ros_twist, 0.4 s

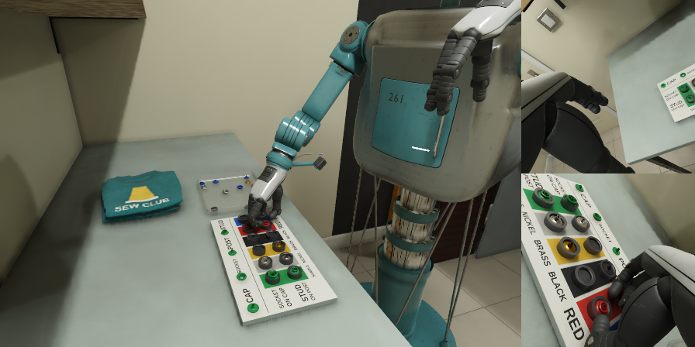R 506 -85 20, 4 1 -100, 97 23 4, 15, tips 17 25 107, 17 67 108, 6 44 74. L 398 222 349, 0 0 -100, -100 0 0, 96, tips 15 12 123, 21 -106 124, 4 -106 125. Base. Camera 866 431 429, -51 -76 -41, -83 56 0

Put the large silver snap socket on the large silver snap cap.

right_twist: {linear: {x: -0.006, y: -0.143, z: 0.033}, angular: {x: 0.03, y: 0.03, z: 0.18}}
right_gripper: {position: 0.013}
right_thumb: {thumb_x: 0.000, thumb_y: 0.000, thumb_z: 0.000}
right_index: {index_x: 0.000, index_y: 0.000, index_z: 0.000}
right_middle: {middle_x: 0.000, middle_y: 0.000, middle_z: 0.000}
left_twist: {linear: {x: 0.000, y: 0.000, z: 0.000}, angular: {x: 0.00, y: 0.00, z: 0.00}}
left_gripper: {position: 0.096}
left_thumb: {thumb_x: 0.000, thumb_y: 0.000, thumb_z: 0.000}
left_index: {index_x: 0.000, index_y: 0.000, index_z: 0.000}
left_middle: {middle_x: 0.000, middle_y: 0.000, middle_z: 0.000}
cmd_vel: {linear: {x: 0.000, y: 0.000}, angular: {z: 0.000}}
